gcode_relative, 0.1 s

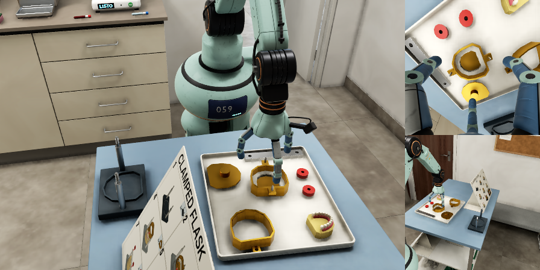R 499 -18 95, 4 3 -100, 43 -90 -1, 124, tips 0 -70 147, 60 35 147, -60 35 147. Base. Camera 1155 -324 693, -79 17 -59, 21 98 -1

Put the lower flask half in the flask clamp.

G91 G1 X1.2 Y0.6 Z-3.1 A-0.5 B0.8 C-1.6 S124.4
